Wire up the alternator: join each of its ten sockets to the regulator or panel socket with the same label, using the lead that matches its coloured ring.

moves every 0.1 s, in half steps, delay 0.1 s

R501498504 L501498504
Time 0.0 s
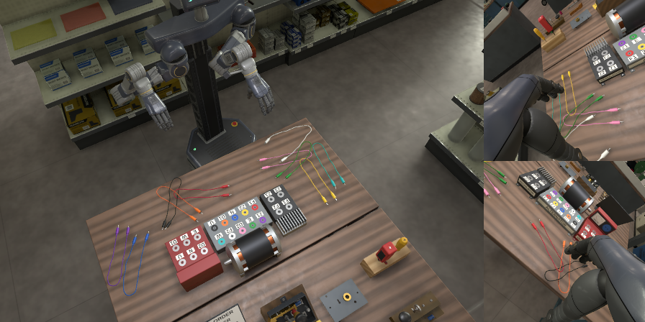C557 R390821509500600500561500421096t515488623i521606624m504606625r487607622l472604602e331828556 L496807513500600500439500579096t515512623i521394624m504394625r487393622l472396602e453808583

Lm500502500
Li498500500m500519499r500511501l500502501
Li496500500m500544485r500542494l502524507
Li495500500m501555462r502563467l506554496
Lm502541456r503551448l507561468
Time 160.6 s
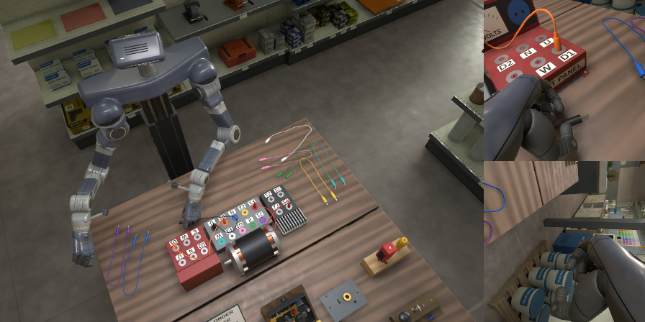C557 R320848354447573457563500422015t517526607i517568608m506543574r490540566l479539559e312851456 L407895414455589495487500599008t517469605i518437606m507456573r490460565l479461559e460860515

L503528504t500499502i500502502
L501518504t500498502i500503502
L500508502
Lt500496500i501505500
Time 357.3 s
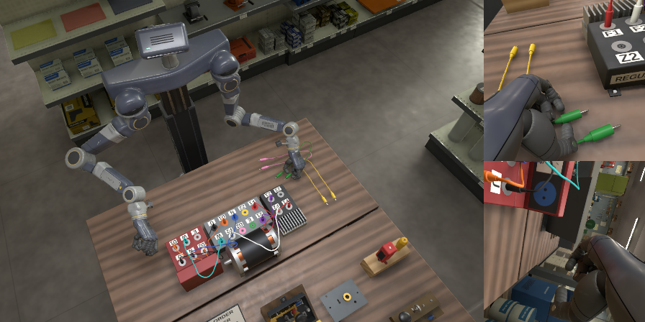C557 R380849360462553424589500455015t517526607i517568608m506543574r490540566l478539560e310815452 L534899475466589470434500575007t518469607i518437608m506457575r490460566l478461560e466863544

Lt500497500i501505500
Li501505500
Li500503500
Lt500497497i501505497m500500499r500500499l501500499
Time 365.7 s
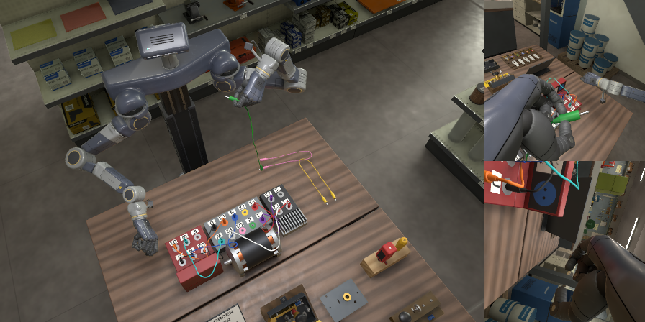C557 R380849360462553424589500455015t517526607i517568608m506543574r490540566l478539560e310815452 L468754470429571507510500600001t516466607i520444608m506455563r490457556l478458551e535785519

L372532496497546490500t501490495e472490415
L386558494491538479500t502488494i502512493
L404582493483530464500t502487493i503513492
R501498504 L426602490475524453500
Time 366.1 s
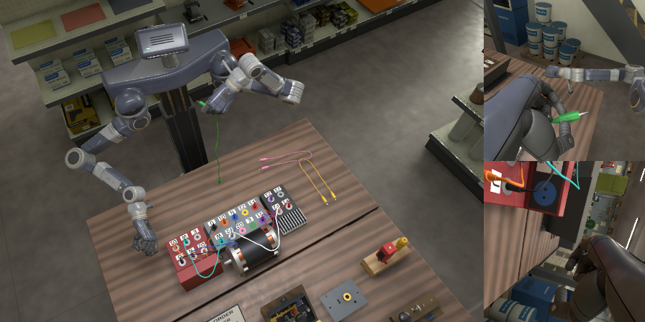C557 R380849360462553424589500455015t517526607i517568608m506543574r490540566l478539560e310815452 L442764469444579525540500591001t516466606i519444608m506455563r490457556l478458551e528781502

L444614488471522450500e477480465
L452620489469520450500e475476469
L454622486467520450500e471474464
L458622478463520451500e464474459
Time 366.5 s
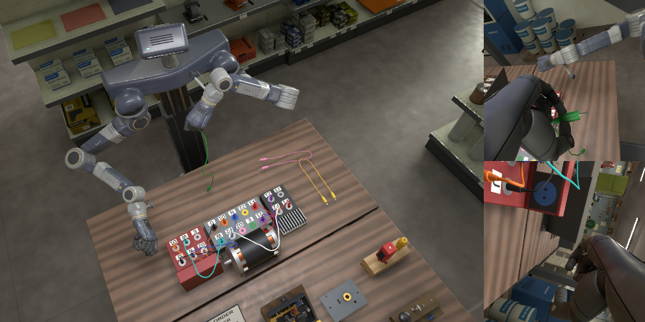C557 R380848361462553424589500455015t517526607i517568608m506543574r490540566l478539560e310815452 L430790466481597512556500583001t516466606i519444608m506455563r490457556l478458551e522776494

L465618465461520455500e455476456
L474608441464518461500e457488455
L485596419467516466500e460500459
L499584403470514470500e469514466
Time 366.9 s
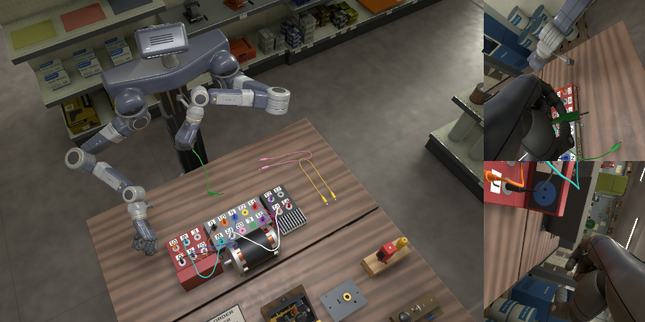C557 R379849361462553424589500455015t517526607i517568608m506543574r490540566l478539560e310815452 L423815455513598487568501573001t516466606i519444608m506455563r490457556l478458551e512773484

L507574394470514472500e474520471
L509572392468514474500e474526473
L509570390466514476500e472532474
L509570390466514476500e472540474
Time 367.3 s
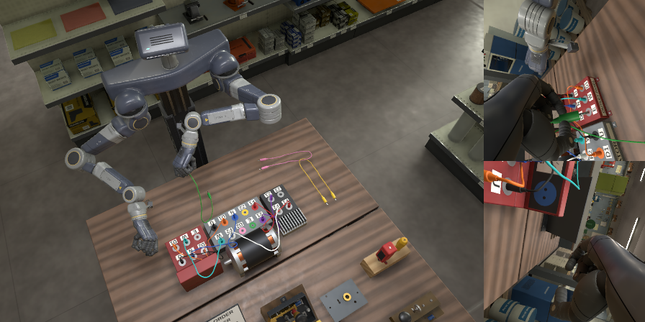C557 R380849360462553424589500455015t517526607i517568608m506543574r490540566l478539560e310815452 L424833428531587462577501564001t516466606i519444608m506455563r490457556l478458551e506778478

L511572389466512476500e470546474
L511572389466512476500e470554476
Re502500498 L511574391464514477500e469562480
L512584399465514479500e472578486
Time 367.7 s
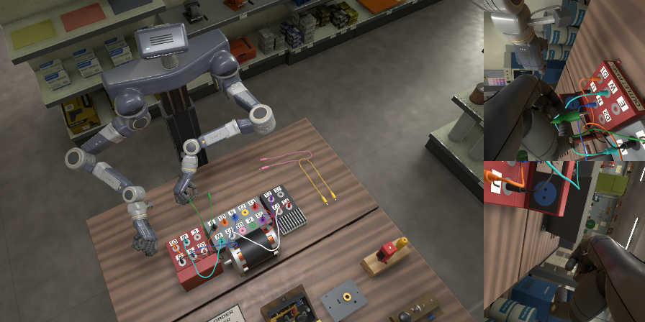C557 R380849360462553424589500455015t517526607i517568608m506543574r490540566l478539560e310815452 L425846406539572442582502557001t516466606i519444608m506455563r490457556l478458551e498788472

L514596415467512480500e471590492
L513598446474510486500
L510590472481508491500
L511572490489504493500
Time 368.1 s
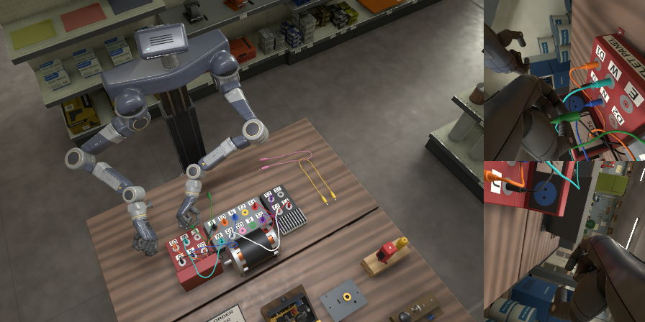C557 R380849360462553424589500455015t517526607i517568608m506543574r490540566l478539560e310815452 L426865390540553426587502549001t516466606i519444608m506455563r490457556l478458551e493807472

L508550499
L506526499498500500500t502489495i502510494
Lt502493497i501507496
Lt502494497i501506497
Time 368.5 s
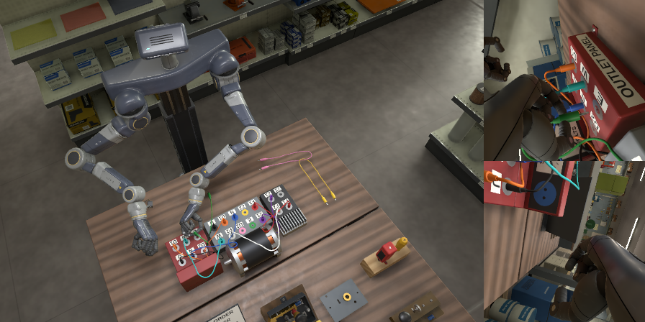C557 R380849361462553424589500455015t517526607i517568608m506543574r490540566l478539560e310815452 L427874389541550424588502548001t516466607i519444608m506455563r490457556l478458551e492813473

hold
hold
hold
L503496504
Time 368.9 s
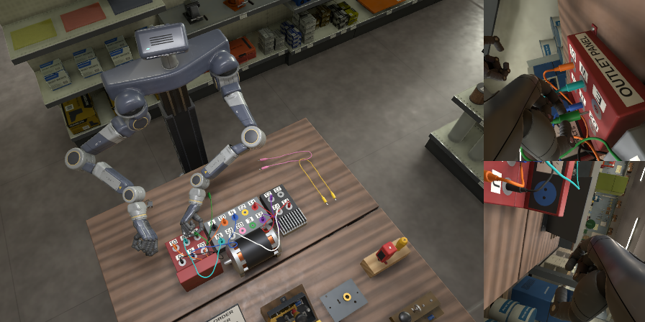C557 R380849360462553424589500455015t517526607i517568608m506543574r490540566l478539560e310815452 L427874389541550424588502548001t517466607i518444608m506455563r490457556l478458551e492813473

hold
hold
hold
L503504504495500507500t501491496i502509495e503512506
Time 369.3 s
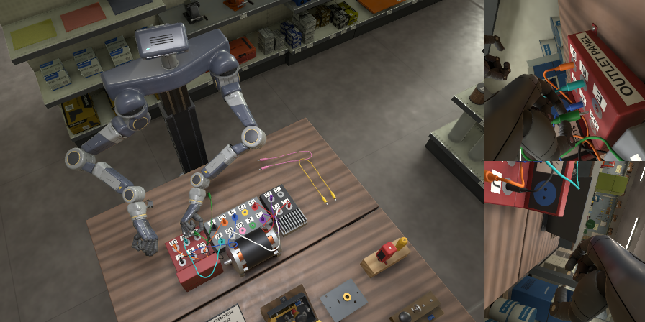C557 R380849360462553424589500455015t517526607i517568608m506543574r490540566l478539560e310815452 L428874389541550424588502548001t517466607i518444608m506455563r490457556l478458551e492813473

L503510506492500513500t501490495i502510494
L503510508493500511500
L503508506
L500508502
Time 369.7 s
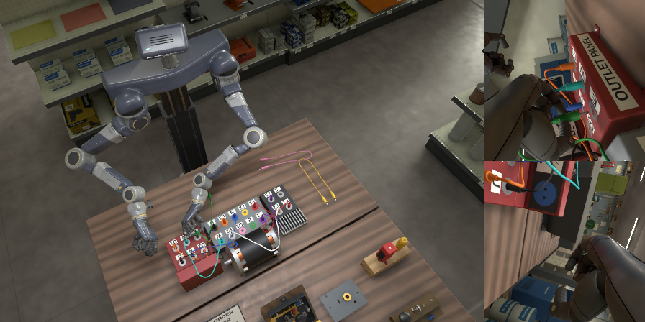C557 R380849360462553424589500455015t517526607i517568608m506543574r490540566l478539560e310815452 L428876389537550422587510548001t516466607i519444608m506455563r490457556l478458551e494818476

L500508502
L501510504
L503512504
L503512504
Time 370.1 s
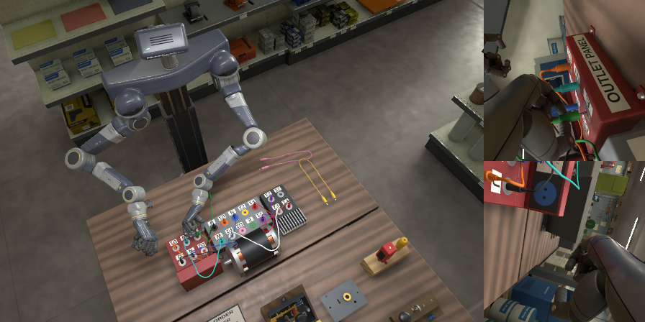C557 R379849360462553424589500455015t517526607i517568608m506543574r490540566l478539560e310815452 L428878389537549421587510548001t516466606i519444608m506455563r490457556l478458551e493819477

L503514506t502488494i502512493
Lt503486493i503514492
Lt503484491i502515490
Lt504483490i501518487
